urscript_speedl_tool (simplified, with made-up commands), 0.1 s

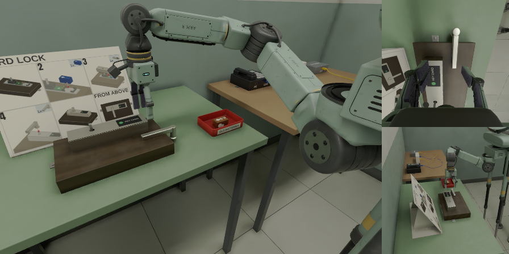R -137 285 562, -1 100 1, 52 1 -85, 73. Base. Camera 1239, 1 53 85, 100 -2 0

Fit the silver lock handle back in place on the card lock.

speedl(in_tool([0.199, 0.072, 0.056, 0.00, 0.00, 0.00]), a=5)
rq_move(101)
set_base([0.000, 0.000, 0.00])
